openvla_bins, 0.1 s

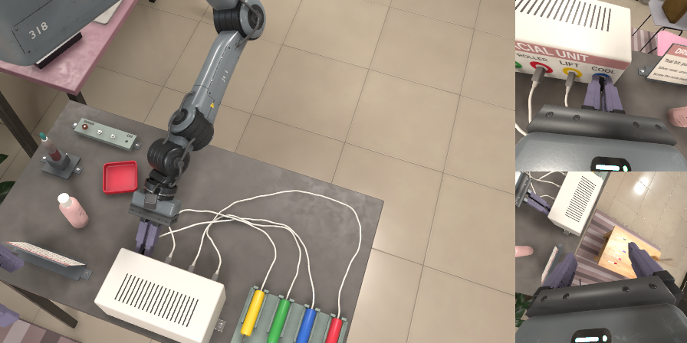R -389 185 812, 44 58 68, 25 65 -72, 94. L -244 168 1118, -28 95 17, -94 -30 15, 11. Base. Camera 1833, 2 -47 -88

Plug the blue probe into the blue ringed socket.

128 128 128 128 128 128 255 128 128 128 128 128 128 0 128 128 128
